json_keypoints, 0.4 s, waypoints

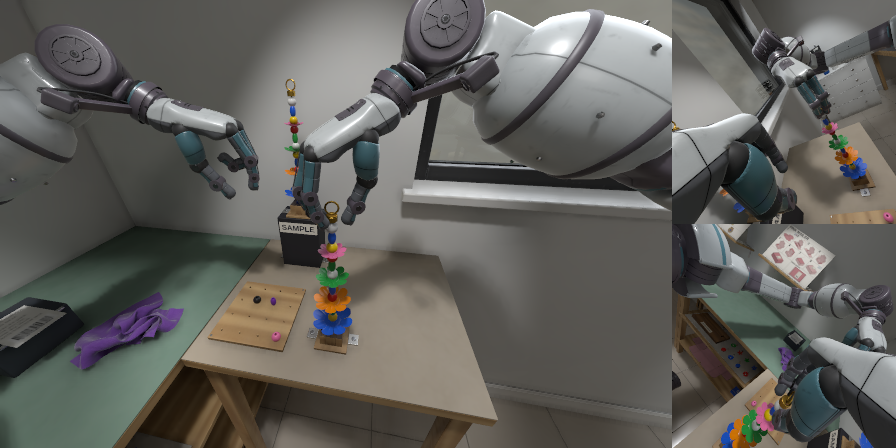R 567 69 1111, 0 5 -100, -31 95 5, 19, tips 21 38 153, 34 78 154, 9 78 155. L 636 267 1122, 10 -26 -96, -33 90 -28, 13, tips 21 -34 153, 23 -82 155, 8 -54 93. Base. Head 10 30. Camera 263 15 1271, 85 15 -50, 17 -99 0
{"right": {"points": [567.2, 62.6, 1231.1, 572.8, 50.5, 1110.3, 560.6, 87.7, 1112.4], "thumb": [21.4, 38.0, 153.1], "index": [33.6, 77.7, 154.3], "middle": [8.8, 77.6, 154.7]}, "left": {"points": [623.3, 298.8, 1236.8, 630.3, 282.2, 1117.0, 641.2, 252.0, 1126.5], "thumb": [21.1, -34.0, 153.3], "index": [23.3, -81.5, 154.8], "middle": [8.3, -54.1, 92.8]}, "base": [0.0, 0.0, 0.000], "head": [0.171, 0.522]}

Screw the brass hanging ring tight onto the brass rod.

{"right": {"points": [573.9, 68.7, 1230.9, 580.4, 66.5, 1110.4, 555.6, 76.6, 1111.8], "thumb": [21.5, 45.4, 153.2], "index": [33.7, 70.8, 154.4], "middle": [8.3, 73.4, 154.2]}, "left": {"points": [623.2, 299.6, 1236.8, 630.2, 282.8, 1117.0, 641.1, 252.6, 1126.6], "thumb": [21.2, -33.5, 153.3], "index": [23.2, -81.3, 154.8], "middle": [8.3, -54.2, 93.0]}, "base": [0.1, -0.1, 0.000]}
